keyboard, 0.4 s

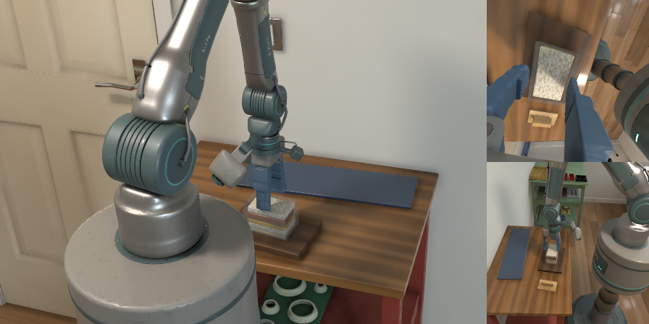R -23 1061 1475, -6 99 -12, -45 -13 -88, 63. Camera 1165, -4 54 84, 100 7 0

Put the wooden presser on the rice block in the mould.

> a10 r10 w7 q4 x27
